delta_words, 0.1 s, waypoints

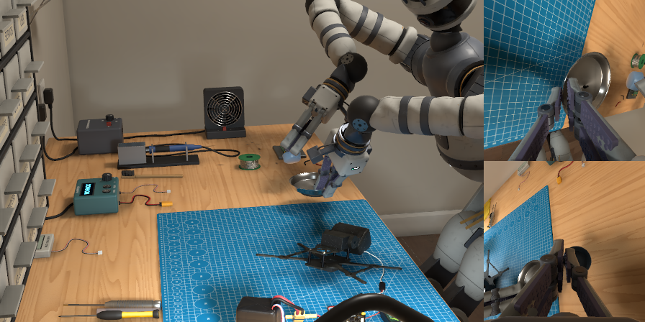R 98 518 1713, -62 66 -42, 3 56 83, 2. L 161 560 1554, -24 80 54, -33 -59 73, 7. Camera 623, -1 31 95, 100 3 0

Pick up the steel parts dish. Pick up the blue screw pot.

R left 9 up 9 away 10 tipnear 9 cw 9 tipright 4 close 2 L left 12 up 1 away 27 cw 1 close 7
